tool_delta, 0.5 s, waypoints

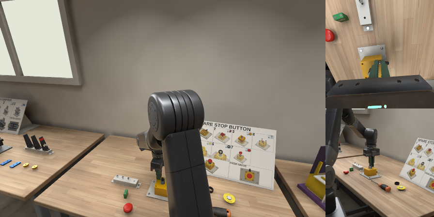R -18 572 593, 0 100 0, 28 0 96, 7. Base. Camera 639, 0 34 94, 100 0 0

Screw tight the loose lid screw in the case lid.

R500500500500500578515 B500500500
